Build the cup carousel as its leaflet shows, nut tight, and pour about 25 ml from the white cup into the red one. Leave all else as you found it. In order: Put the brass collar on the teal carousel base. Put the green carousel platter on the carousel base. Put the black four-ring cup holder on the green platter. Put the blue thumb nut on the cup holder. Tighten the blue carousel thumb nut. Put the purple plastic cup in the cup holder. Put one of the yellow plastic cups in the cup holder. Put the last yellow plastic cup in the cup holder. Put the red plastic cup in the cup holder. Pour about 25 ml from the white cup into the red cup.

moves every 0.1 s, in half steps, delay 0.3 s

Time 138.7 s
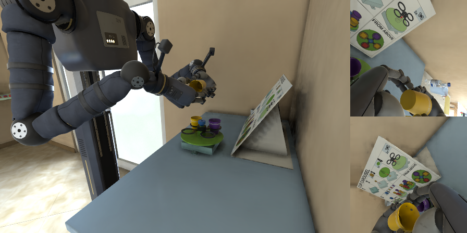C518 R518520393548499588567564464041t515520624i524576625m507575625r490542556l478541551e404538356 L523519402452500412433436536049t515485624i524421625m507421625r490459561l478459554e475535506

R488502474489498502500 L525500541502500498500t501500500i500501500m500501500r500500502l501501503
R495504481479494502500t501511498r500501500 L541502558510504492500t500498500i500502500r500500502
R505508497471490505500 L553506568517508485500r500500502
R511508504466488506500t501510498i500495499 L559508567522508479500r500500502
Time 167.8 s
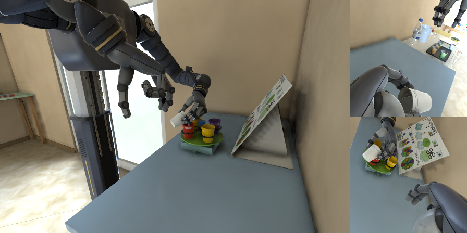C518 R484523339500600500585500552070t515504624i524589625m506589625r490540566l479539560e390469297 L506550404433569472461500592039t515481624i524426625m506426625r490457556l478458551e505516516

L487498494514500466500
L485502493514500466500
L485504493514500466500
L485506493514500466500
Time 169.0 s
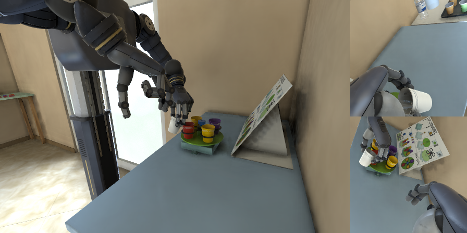C518 R484523339500600500585500552070t515504624i524589625m506589625r490540566l479539560e390469297 L500553401488599495460499592039t515481624i524426625m506426625r490457556l478458551e505523504

hold
hold
hold
hold
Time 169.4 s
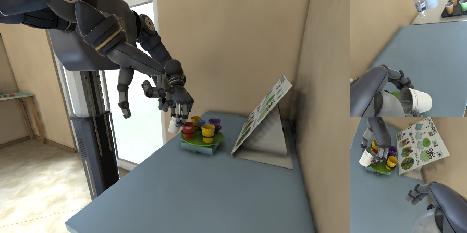C518 R484523339500600500585500552070t515504624i524589625m506589625r490540566l479539560e390469297 L500553401488599495460499592039t515481624i524426625m506426625r490457556l478458551e505523504

L500476500
L500452502
L505440505500498498500
L516442511502496498500
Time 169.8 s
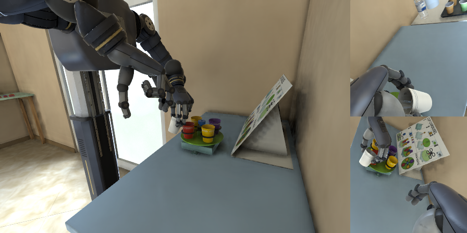C518 R484523339500600500585500552070t515504624i524589625m506589625r490540566l479539560e390469297 L500551401487599495460499592039t515481624i524426625m506426625r490457556l478458551e505523504

L540464527505492497500
L563488544505486495500
L572498553507482495500
L572500553507482495500
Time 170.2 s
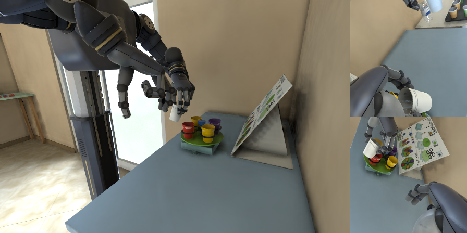C518 R484523339500600500585500552070t515504624i524589625m506589625r490540566l479539560e390469297 L506540406490599497456498590039t515481624i524426625m506426625r490457556l478458551e510520503

L572500551507482493500
L570500551507482493500
L570500551507484493500
L572500551507484495500
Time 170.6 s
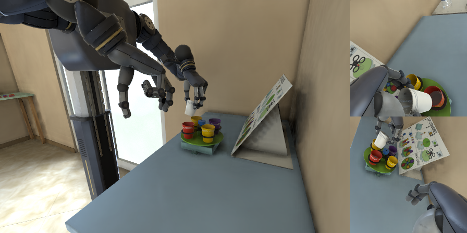C518 R484523340500600500585500552070t515504624i524589625m506589625r490540566l479539560e390469297 L521540416494600500445496584039t515481624i524426625m506426625r490457556l478458551e512512514

L572500551507482495500
L572498551509482494500
L572498551509482494500
L572500551507482493500e506466525
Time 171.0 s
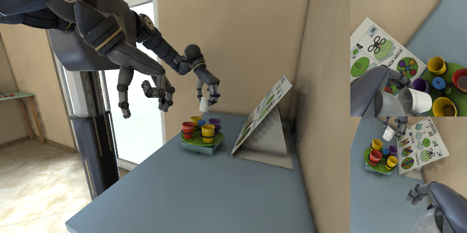C518 R484523339500600500585500552070t515504624i524589625m506589625r490540566l479539560e390469297 L536540428497600505434495575039t515481624i524426625m506426625r490457556l478458551e512505523

L570500551507484493500
L572498551507484493500
L572498551507482493500
L572500551507482493500
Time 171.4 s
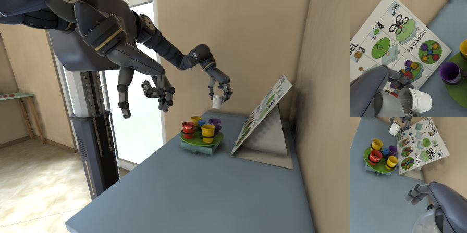C518 R484523339500600500585500552070t515504624i524589625m506589625r490540566l479539560e390469297 L552540439501599511425493566039t515481624i524426625m506426625r490457556l478458551e513498528

L571500549507482493500
L572500551507482493500
L572500551507484493500
L572498551507484493500
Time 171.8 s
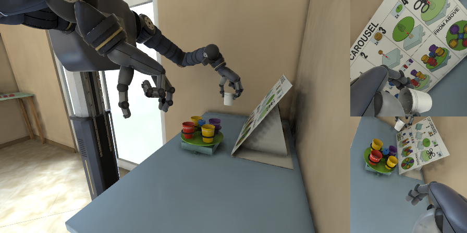C518 R484523339500600500585500552070t515504624i524589625m506589625r490540566l479539560e390469297 L569540451504599517416494554039t515481624i524426625m506426625r490457556l478458551e514494530

L572498551507482493500
L573500549507482493500
L571500549507482493500
L570500551507484493500
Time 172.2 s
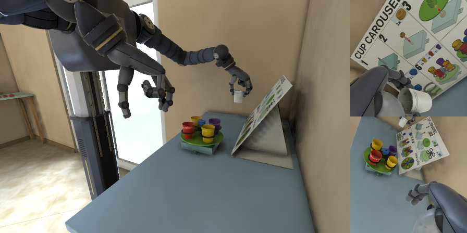C518 R484523339500600500585500552070t515504624i524589625m506589625r490540566l479539560e390469297 L587539464506597523409495541039t515481624i524426625m506426625r490457556l478458551e515493529

L572500551507484493500
L573500549507482493500
L573502549507482493500
L567512546507484493500
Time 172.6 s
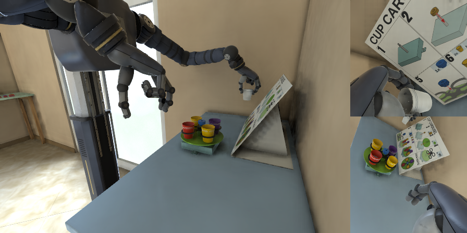C518 R484523339500600500585500552070t515504624i524589625m506589625r490540566l479539560e390469297 L603540476506595529404497529039t515481624i524426625m506426625r490457556l478458551e518494526

L549540535505488495500
L527570519505494497500
L511586508
L502590500e496526479
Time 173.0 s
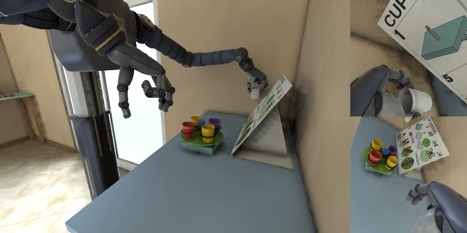C518 R484523339500600500585500552070t515504624i524589625m506589625r490540566l479539560e390469297 L615543484506594534402499518039t515481624i524426625m506426625r490457556l478458551e522496519

L498590498
L498584500
L498564500
L498538500
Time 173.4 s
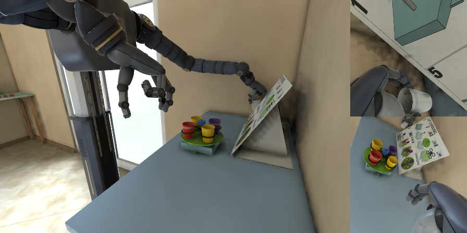C518 R484523339500600500585500552070t515504624i524589625m506589625r490540566l479539560e390469297 L616563486506594535402499518039t515481624i524426625m506426625r490457556l478458551e521502514

L498516500
hold
hold
hold
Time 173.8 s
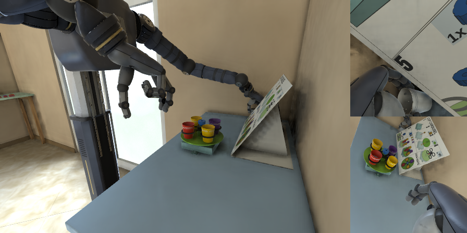C518 R484523339500600500585500552070t515504624i524589625m506589625r490540566l479539560e390469297 L616572485506594535402500518039t515481624i524426625m506426625r490457556l478458551e521506510

hold
Lt500487498m500506499
hold
hold
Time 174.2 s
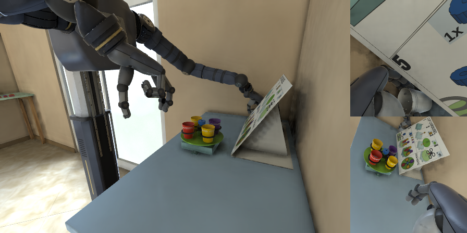C518 R484523339500600500585500552070t515504624i524589625m506589625r490540566l479539560e390469297 L616572485506594535402500518039t515481624i524426625m506426625r490457556l478458551e521506510

Lt500492499i500503500m500504499
Lt500499500i500501500m500501500
Lt500501500i500499500m500499500
Lt500503500i500498500m500498500
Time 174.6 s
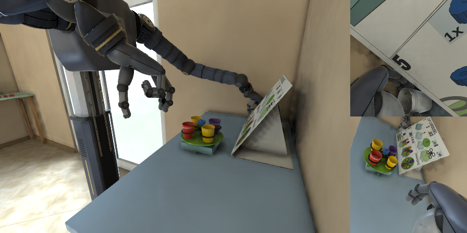C518 R484523339500600500585500552070t515504624i524589625m506589625r490540566l479539560e390469297 L616572485506594535402500518040t515481624i524426625m506425625r490457556l478458551e521506510

Lt500503500i500496500m500496500
Lt500506500i500494500m500494500r500501501l500501501
Lt500511500i500489500m500490500r500501502
Lr500502506l501502505
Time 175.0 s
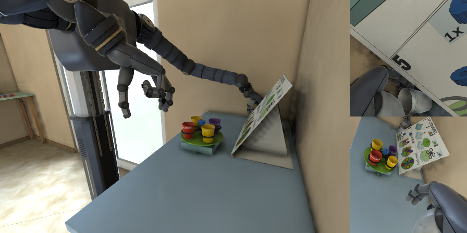C518 R484523339500600500585500552070t515504624i524589625m506589625r490540566l479539560e390469297 L616572485506594535402500518047t515484624i524423625m506422625r490457556l478458551e521506510

Lt500506500r500501504l501501504
Lm500498500r500503504
L500492500r500502503l501501503
L500470500r500501503
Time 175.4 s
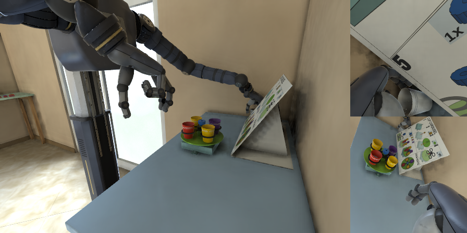C518 R484523339500600500585500552070t515504624i524589625m506589625r490540566l479539560e390469297 L616572485506594535402500518065t514494625i524413625m506414625r490459561l479460555e521506510

L500444500r500500502l500501503
L498420500r500500502
L486408498r500499502
L461414491l500499501
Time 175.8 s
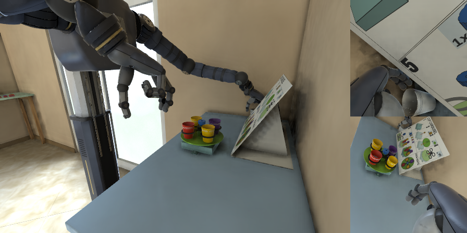C518 R484523339500600500585500552070t515504624i524589625m506589625r490540566l479539560e390469297 L616566485506594535402500518066t514494625i524413625m506413625r490461564l479461558e521504513

L438428485
L424438481e481468549
L418446480e482466546
L416450479
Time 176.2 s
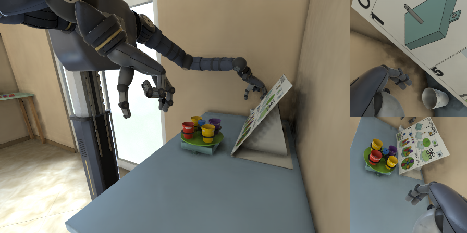C518 R484523339500600500585500552070t515504624i524589625m506589625r490540566l479539560e390469297 L608547483507593535402500518066t514494625i524413625m506413625r490460566l478461559e518498522

L422452480
L438460483
L457474488
L481490495
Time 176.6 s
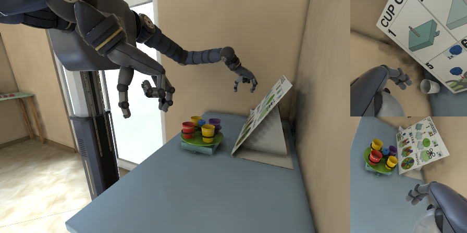C518 R484523339500600500585500552070t515504624i524589625m506589625r490540566l479539560e390469297 L591536479507593535402501518066t514494625i524413625m506413625r490460566l478461559e514491531

hold
hold
hold
hold
